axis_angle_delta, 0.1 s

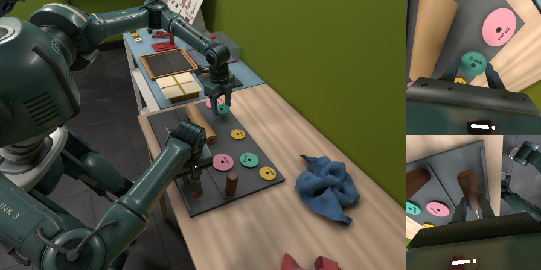R 443 -23 53, -4 19 -98, -86 -50 -6, 29. L 506 298 63, 11 1 -99, 63 77 8, 57. Base. Camera 530 -461 655, -9 71 -70, 99 13 1

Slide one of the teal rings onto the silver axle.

right position: 0.2 -0.1 2.1; rotation: 0.39 -0.89 -0.24 4.2; gripper: 1.8
left position: -0.3 -0.9 1.2; rotation: 0.10 -0.67 -0.74 9.5; gripper: 4.8
base: 0.0 0.0 0.0
